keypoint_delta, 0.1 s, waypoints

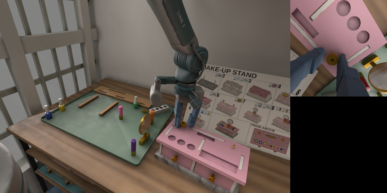R 141 375 471, 1 100 0, -100 1 -1, 32. Base. Camera 483, 2 49 87, 100 -4 0

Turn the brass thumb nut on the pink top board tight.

R504500489485500536515500464 B500501500
